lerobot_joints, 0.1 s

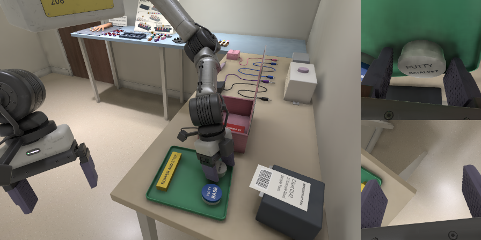R joints 33 61 -56 126 41 -82 87, 423 -301 160, 34 -6 -94, -46 -88 -11, 94. L joints 45 12 -72 74 30 -72 56, 562 24 24, 34 -3 -94, 9 100 0, 64. Torso joints 442. Base. Camera 731 -339 464, -53 62 -58, 77 64 -2
{"right_j1.pos": 33.0, "right_j2.pos": 60.9, "right_j3.pos": -55.7, "right_j4.pos": 126.3, "right_j5.pos": 41.0, "right_j6.pos": -82.4, "right_j7.pos": 87.1, "right_grip.pos": 100, "left_j1.pos": 45.3, "left_j2.pos": 12.5, "left_j3.pos": -71.9, "left_j4.pos": 74.3, "left_j5.pos": 30.4, "left_j6.pos": -71.8, "left_j7.pos": 55.6, "left_grip.pos": 68, "t1.pos": 441.7, "forward.pos": 0.0, "left.pos": 0.0, "turn_left.pos": 0.0}

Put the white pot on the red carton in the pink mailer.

{"right_j1.pos": 33.0, "right_j2.pos": 61.0, "right_j3.pos": -55.7, "right_j4.pos": 126.3, "right_j5.pos": 41.0, "right_j6.pos": -82.4, "right_j7.pos": 87.1, "right_grip.pos": 100, "left_j1.pos": 45.3, "left_j2.pos": 12.5, "left_j3.pos": -71.9, "left_j4.pos": 74.4, "left_j5.pos": 30.4, "left_j6.pos": -71.9, "left_j7.pos": 55.6, "left_grip.pos": 65, "t1.pos": 441.7, "forward.pos": -0.1, "left.pos": -0.1, "turn_left.pos": 0.0}
